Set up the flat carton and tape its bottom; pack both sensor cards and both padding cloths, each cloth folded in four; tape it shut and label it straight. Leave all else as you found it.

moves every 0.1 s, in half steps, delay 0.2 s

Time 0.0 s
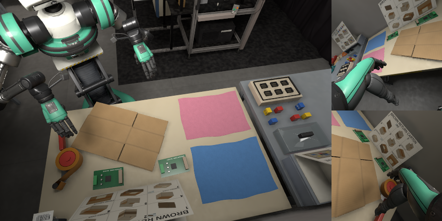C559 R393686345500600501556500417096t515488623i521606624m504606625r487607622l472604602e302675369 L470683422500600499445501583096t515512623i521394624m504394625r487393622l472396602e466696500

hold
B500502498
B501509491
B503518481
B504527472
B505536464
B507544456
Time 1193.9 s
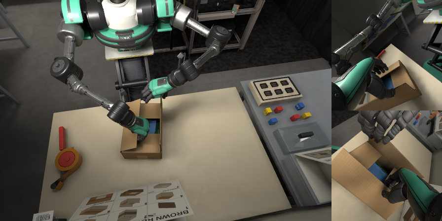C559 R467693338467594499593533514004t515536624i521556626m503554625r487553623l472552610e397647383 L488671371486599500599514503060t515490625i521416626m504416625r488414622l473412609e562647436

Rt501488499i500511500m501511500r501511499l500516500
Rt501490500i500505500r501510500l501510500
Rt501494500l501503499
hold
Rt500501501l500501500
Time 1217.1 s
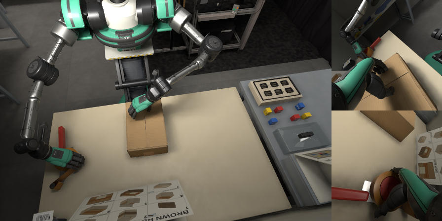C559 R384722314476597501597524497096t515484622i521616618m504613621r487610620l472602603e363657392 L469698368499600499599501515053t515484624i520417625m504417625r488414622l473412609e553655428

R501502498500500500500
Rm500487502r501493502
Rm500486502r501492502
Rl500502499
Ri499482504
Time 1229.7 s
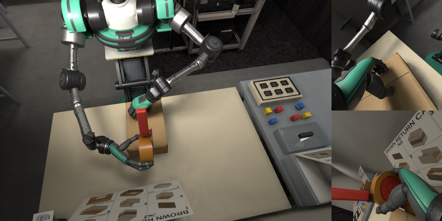C559 R480675312593499537537508407096t514492623i520612620m503613622r487610621l472604602e389672392 L469698368499600500599501515053t515485624i520417625m504417625r488414622l473412609e553655428

R501490508503500500500 L506518502
R502490510
R501490511
R502492513506498500500
R501496511t510532502r503484504l500501500
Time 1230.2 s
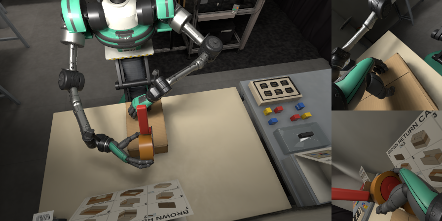C559 R481673313593499537537506407096t513492623i520612620m503613622r487610621l472605601e388673393 L469698368499600500599501515053t516485624i521417625m504417625r488414622l473412609e553655428

R501498514506498500500
R502500515
R501504514506500502500r503487503l500498501
R502506515506498502500
R501506517506498502500
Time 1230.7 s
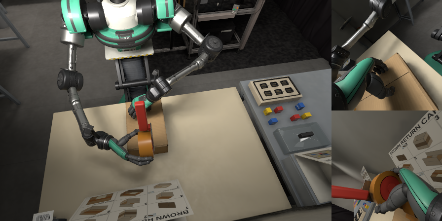C559 R480670315593499537537504407096t517492623i520612620m504613623r487609621l472606601e385674394 L469698368499600500599501515053t516485624i521417625m504417625r488414622l473412609e553655428

R501508517506498502500
R501508517506498502500m499481502l500501499
R502508515
R502510515509498502500
R501512517509498502500
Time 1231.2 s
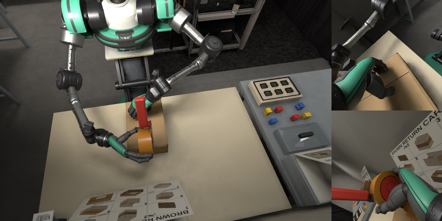C559 R480669318593500536536501407096t514492623i521612620m505613623r488610621l472604602e383675395 L469698368499600500599501515053t516485624i521417625m504417625r488414622l473412609e553655428

R498504509t496532502i497487504m501484502r503491502l500501500
R499502504502500501500t493533502i499487504m502484502
R500502503500500500500t491533502m503484502r504492501
R500502503t489533502r505492501l500499501
Rt487533501i500487504l500498501
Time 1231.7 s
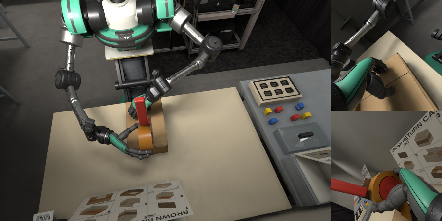C559 R480670321593500537537503407096t525491623i517612620m502611623r486606622l471606601e380677396 L469698368499600499599501515053t516485624i521417625m504416625r488414622l473412609e553655428

hold
Rt486533501l500501499
hold
R501504498t485533501i500487504m503483502r504490502 L506520502
R500504500496500499500
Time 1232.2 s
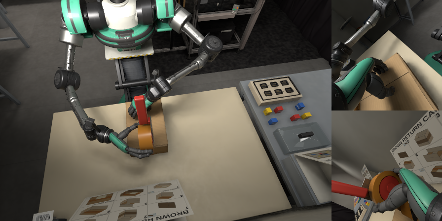C559 R480670322593500537537504407096t522491623i519612620m503612623r487607622l472601604e380677397 L469698368499600499599501515053t516485624i521417625m504416625r488414622l473412609e553655428

R500504503t485534500
R499506507494500500500 L506520500
R499506510493500499500
R499508513493500499500t487534500i499487504m501482502r504488503
R499508510493500499500e488506508
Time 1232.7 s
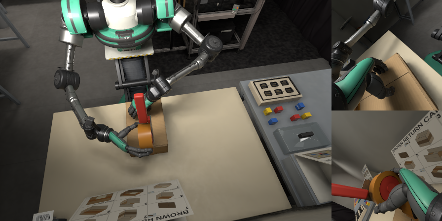C559 R480669323593500537537502407096t518491623i521612620m505612623r488608621l472603603e379677397 L469698368499600499599501515053t516485624i520417625m504416625r488414622l473412609e553655428

R499510510494500500500
R499510510494500500500t489533500l500502499
R499510513494500500500
R499510513494500500500t491532500m500481502r502486503
R499512513496500499500
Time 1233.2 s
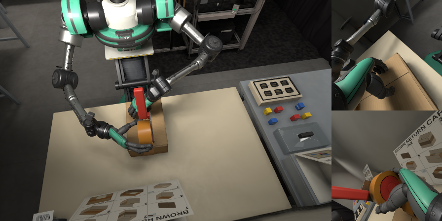C559 R479669327593502537537497407096t514492623i522612620m506613622r489610621l472604603e376678399 L469698368499600499599501515053t516485624i520417625m504416625r488414622l473412609e553655428

R499512513497500500500
R499512513497500500500t495531501m499480503r501485503
R498512511497500500500
R499512510497500500500
R499512507t497531501i496487504m498480502r501485504
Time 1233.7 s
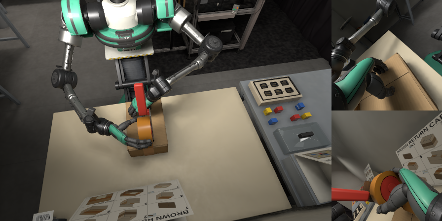C559 R479668330593503536537492407096t512493623i523612620m506613622r489610621l472605602e374680401 L469698368499600499599501515053t516485624i520417625m504416625r488414622l473412609e553655428

R500512506500500500500
R499512504500500500500t499531502
hold
hold
Rt498532502i496488504r502486503
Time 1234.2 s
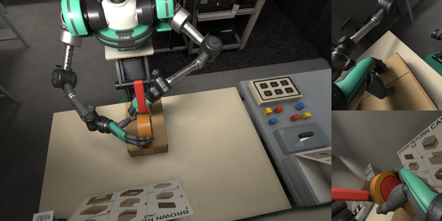C559 R478668333593504536536488408096t513492623i522612620m505613622r489610621l472605602e372681402 L469698368499600499599501515053t516485624i520417625m504416625r488414622l473412609e553655428

hold
L501502498500500500500
Rt498532501m499482502r502487503 L503500500501500498500
L504500501
L505492504t500502500i500499500
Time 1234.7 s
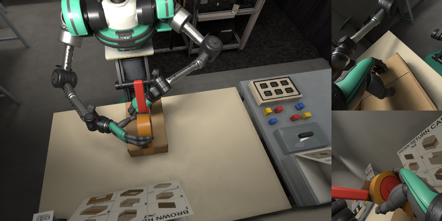C559 R478669333593504536536488408096t515492623i522612620m505612622r488609621l472605602e372682403 L469698368499600500599501515057t516488624i521417625m504416625r488414622l473412609e553655428

R502508501 L503484503
L500484500
L500494500
hold
R500498500500500500500 L500500500
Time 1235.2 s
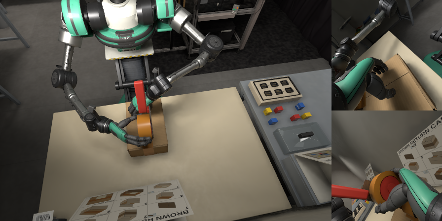C559 R478669333593504536536488408096t517492623i521612620m504613622r488609621l472605602e372681403 L470696369500600500599500515060t515491624i521416625m504416625r488414622l473412609e554654428

hold
Rt495531501i498487504
hold
R500500500
Rt494532501m501481503 L500500500t500499500i500501500m500501500r500501500l500501500
L506500500499500502500r500502500
L516498500499500504500r500501500
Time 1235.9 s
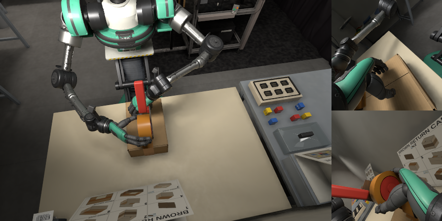C559 R478669333593504536536488408096t516492623i520612620m504613622r487609621l472605602e372681402 L470696369500600500599500515060t515491624i521416625m504416625r488414622l473412609e554654428

L526496501499500507500t500497500i500502500r500503500l500503500
L534496500499502510500t500489499i500506500m500503500r500505500l500505500
L538498502499502513500t500497500i500503500r500503500l499503500
L540498500499500513500t500493500i500504500r500505500l499504500
L535500499499500510500t500501500i500501500r499500500l499500500
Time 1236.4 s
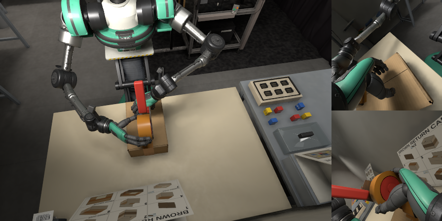C559 R478668333593504536536489408096t516492623i520612620m504613623r487609621l472605602e372681402 L474695369495600499599505514054t515487624i521418625m504417625r488418622l473417609e557655432

L533500499499502510500t500498500i500504500m500505500r500504500l500504500
L533502499499502513500t499497500i500505500r500505500l500505500
L533502499498500514500t500496500i500506500m500505500r500506500l500506500
L531504501498500514500t500491500i500506500m500508500r500505500l500505500
Rt493532501i499488504 L528508501498500514500t500496500i500505500m500511500r500506500l500506500
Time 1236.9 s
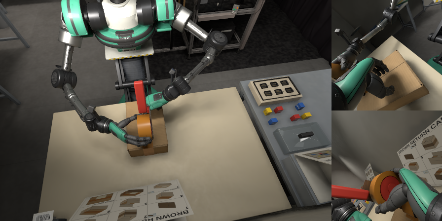C559 R478668333593504536536489408096t516492623i520612620m504613623r487609621l472605602e372681402 L483695369484599498598516513044t515482624i521424625m504423625r488423622l472422609e561656439

L525510498498500514500t500492500i500509500m500512500r500510500l500507500
L523512498499500513500t500496500i500505500m500505500r500506500l500506500
L517510499499500510500t500495500i500505500m500505500r500505500l500505500
L511508499499500507500t500497500i500505500m500504500r500504500l500505500
L506506500t499498500r500504500l500504500
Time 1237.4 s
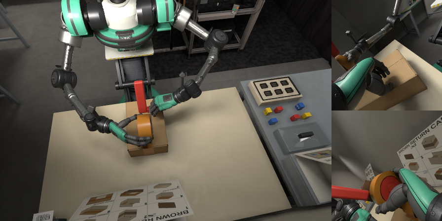C559 R478668333593504536536489408096t515492623i521612620m504613623r487609621l472605602e372681402 L490696368472596497595528513022t515472624i521435625m504436625r488435622l472431609e563658444

Lt499498501l500503500
Lt500496499i500503499m500502499
Lt500487496i500508498m500504499
L498504499t499501500i501500500m500499500
L498500499i500497501
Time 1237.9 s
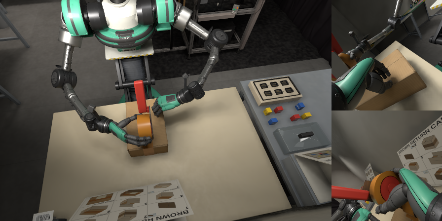C559 R478668333593504536536489408096t514492623i521612620m504613623r487609621l472605602e372681402 L492697368469595496594531512011t516466624i521440625m504440625r488439622l472437609e564659446

L498496499
L496494499500500503500
L491496498500500506500t500503501
L491500498499500507500
L496504499
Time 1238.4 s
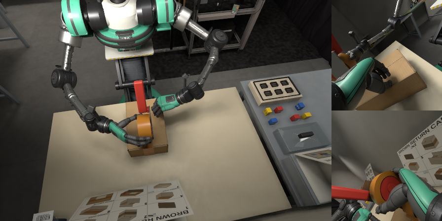C559 R478668333593504536536489408096t514492623i521612620m504613623r488609621l472605602e372681402 L491697368468595496594532512012t515466624i521440625m504439625r488439622l472437609e563659445

Rt495532501m500481502 L499504502
L499506502t500499500
hold
hold
Lt500501500
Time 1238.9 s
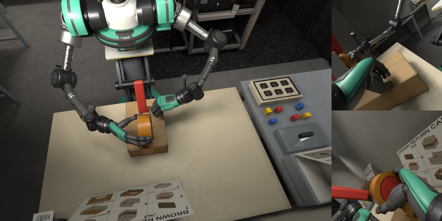C559 R478668333593504536536489408096t515492623i521612620m504613623r488609621l472605602e372681402 L490697368465594496593535512012t515466624i521439625m504439625r488439622l472437609e563660446

Lt500502501
hold
L499508502
L499512502
Lt500503501
L497514500
Rt496532501m499481502 L497514500
L497516500t500505501
Lt500506501
hold
Lt499507501
Lt499508502
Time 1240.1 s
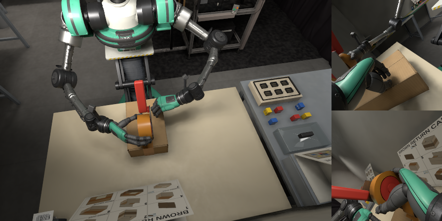C559 R478668333593504536536488408096t515492623i521612620m504613623r487609621l472605602e372681402 L490697368465594495593535512010t516464623i521439625m504439625r488439622l472437609e563660446

L496516502
Lt499508502
Lt499509502
hold
Lt499510502
Lt499510503
Rt497532501
Lt499511503
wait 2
L497518500t499512502
L498518496 B498500500
L499518492t498513502 B495500500
L501518487 B492500500
L500518482 B490501500
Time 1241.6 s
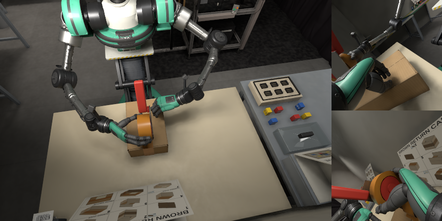C559 R478668333593504536536488408096t515492623i521612620m504613623r487609621l472605602e372681403 L490697368465594495593535512011t516465624i521439625m504439625r488439622l472437609e563660445

L501518477 B488501500
L502518473t498513502 B487501500
L504518471 B485500500
L503518469t498514503 B484500500
L502518470 B484500500
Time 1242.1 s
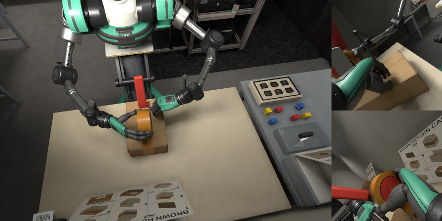C559 R478668339593504536536488408096t515492623i521612620m504613623r487609621l472605602e372681408 L490697368465594496593535512012t515466624i521439625m504439625r488439622l472437609e559661447

L502518473 B486501500
L504520474t498513502 B487501500
R501504496 L504520477 B489501500
L503520481 B491500500
Rt498531501r502487503 L502520486 B493500500
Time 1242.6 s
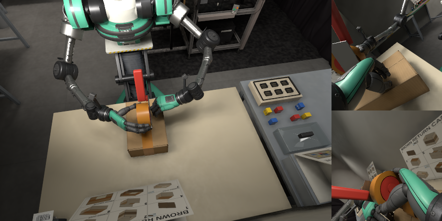C559 R476668347593504536536488408096t515492623i521612620m504613623r487609621l472605602e370681416 L490697368465594496593535512012t514467625i521439625m504439625r488439622l472437609e554662448

Lt499513502
hold
L501520498t500513502
hold
hold
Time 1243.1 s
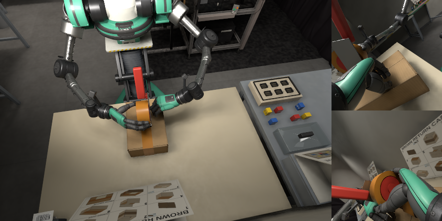C559 R476668349593504536536488408096t515492623i521612620m504613623r487609621l472605602e370682419 L490697368465594495593535512013t514467625i521439625m504439625r488439622l472437609e552662449

R501502498 L499518502
hold
L500518500
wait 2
R500502503500500500500
R499502507498500499500t495531501m500481502r503487503
R498502511497500500500 Lt499512501
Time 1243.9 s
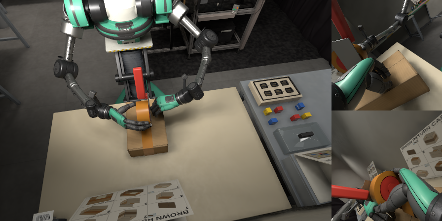C559 R476668349593504536536488408096t516492623i521612620m504613623r487609621l472605602e370681419 L490697368465594495593535512013t515467625i521439625m504439625r488439622l472437609e552662449

R498502514496500499500
R498502517496500499500
R497502519
R497502519497498500500
R497504519496498499500
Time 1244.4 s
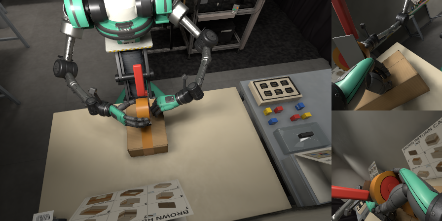C559 R475668353593505536536484408096t515492623i521612620m504613623r487609621l472605602e368683421 L490697368465594495593535512013t515467624i521439625m504439625r488439622l472437609e552662449

R498504517496500499500 L502518501t499511502
R498504517497500497500 Lt499511503
R498504517497500497500 Lt499510503
R499504520497498500500
R497504519497498500500
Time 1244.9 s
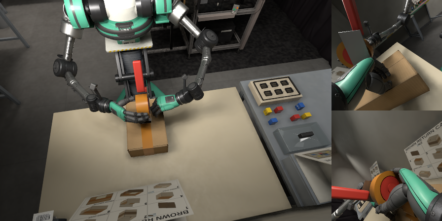C559 R474669358593506536536479409096t514492623i521612620m504613623r488609621l472605602e366685424 L490697368465594495593535512012t515466624i521439625m504439625r488439622l472437609e552662449

R497504519497498500500
R498504517498500499500 Lm500500501
R500504518497500500500
R498504517496500499500t498531501 Lt499512502
R497504519496500499500
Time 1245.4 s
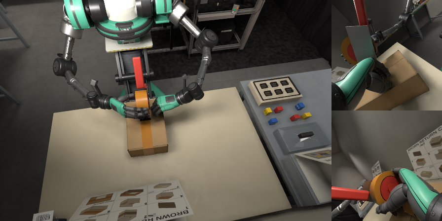C559 R474669363593507536536475410096t514492623i521612620m504613623r488609621l472605602e364687427 L490697368465594495593535512012t515466624i521439625m504439625r488439622l472437609e552662449

R497504519498500499500
R498504517497498500500
R498506517497498500500t499531501
R497506519497500500500
R497506519498500499500e488502511 Lm500500499
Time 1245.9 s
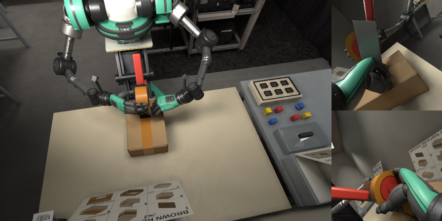C559 R473669369593509536537470412096t514492623i521612620m504613623r488609621l472605602e362689431 L490697368465594495593535512012t515466624i521439625m504440626r488439622l472437609e552662449

R500506518498500499500
R500506516497500500500t500531501i497488503r502486503 Lt499512502
R499506513497498500500
R499506510 Lm500499501
R502504507
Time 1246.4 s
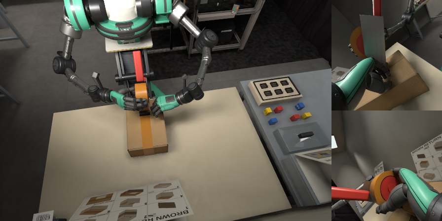C559 R472669374593510535536465413096t514492623i521612620m504613623r488610621l472605602e360690434 L490697368465594495593535512011t515466624i521439625m504440625r488439622l472437609e552662449

R500504503503500500500
Rt501531502i497488504m499479503 Lt499512503
hold
hold
R502504501502500501500 Lt499513502
R499504507500500500500
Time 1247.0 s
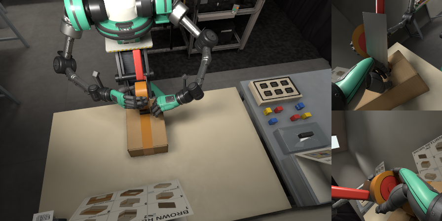C559 R472669375593510535536464414096t515492623i521612620m504613623r488609621l472605602e359691435 L490697368465594495593535512012t515466624i521439625m504439626r488439622l472437609e552662449

R498506511500500500500
R497506516500500500500
R497506519497500500500
R499506520497500500500
R500506518497500500500
